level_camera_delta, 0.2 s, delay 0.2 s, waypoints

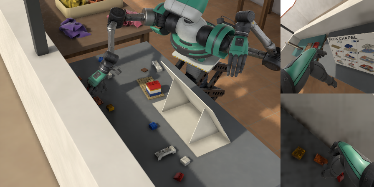R -224 1146 1401, 0 100 1, -82 1 -57, 26, tips 16 18 107, 17 75 108, 6 44 74, -10 40 66, -22 39 59. L 411 852 1248, 0 100 0, 31 0 95, 96, tips 15 12 123, 21 -106 124, 4 -106 125, -13 -107 122, -28 -104 102. Base. Camera 1189, 0 63 78, 100 0 0

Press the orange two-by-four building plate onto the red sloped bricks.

R501502498499500500499t500500500i500500500m500500500r500500500l500500499 L501499500500501500500 B500500500
